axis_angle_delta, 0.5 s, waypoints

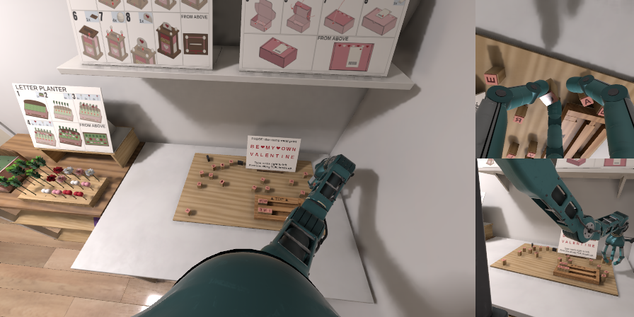R 570 -316 78, -1 1 -100, -98 22 1, 25, tips 0 -18 152, 22 13 152, -17 10 153. Base. Camera 107 7 785, 64 6 -76, 9 -100 0

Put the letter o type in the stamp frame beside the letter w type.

position: -4.3 10.8 3.8; rotation: 0.13 0.24 0.96 23.3; gripper: 1.1; thumb: 0.0 0.4 -0.2; index: 0.0 0.0 0.0; middle: 0.6 -0.3 -0.3
base: 0.0 0.0 0.0
